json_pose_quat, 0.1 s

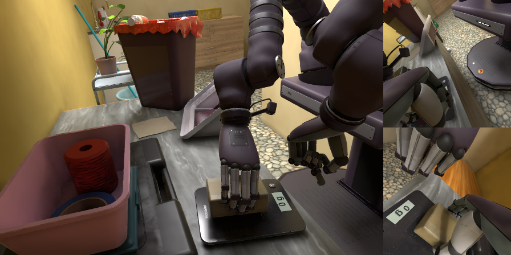R 563 237 69, 17 -3 -98, 15 99 -1, 66, tips 15 1 140, 21 82 141, 4 82 141, -12 82 136, -28 81 121. L 411 299 108, -2 17 -99, -10 98 17, 0, tips 22 -46 90, 16 -43 141, 7 -35 80, -8 -32 70, -22 -32 63. Camera 730 628 447, -18 -88 -45, -96 25 -10
{"right": {"position": [0.563, 0.237, 0.069], "rotation": [0.087, 0.076, 0.993, -0.010], "gripper": 0.066, "thumb": [0.015, 0.001, 0.140], "index": [0.021, 0.082, 0.141], "middle": [0.004, 0.082, 0.141], "ring": [-0.012, 0.082, 0.136], "little": [-0.028, 0.081, 0.121]}, "left": {"position": [0.411, 0.299, 0.108], "rotation": [0.007, 0.052, -0.995, -0.086], "gripper": 0.000, "thumb": [0.022, -0.046, 0.090], "index": [0.016, -0.043, 0.141], "middle": [0.007, -0.035, 0.080], "ring": [-0.008, -0.032, 0.070], "little": [-0.022, -0.032, 0.063]}}

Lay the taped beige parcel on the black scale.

{"right": {"position": [0.563, 0.237, 0.051], "rotation": [0.085, 0.077, 0.993, -0.006], "gripper": 0.051, "thumb": [0.014, 0.021, 0.138], "index": [0.020, 0.070, 0.140], "middle": [0.004, 0.075, 0.139], "ring": [-0.012, 0.080, 0.136]}, "left": {"position": [0.411, 0.298, 0.108], "thumb": [0.022, -0.046, 0.089], "index": [0.015, -0.043, 0.141]}}
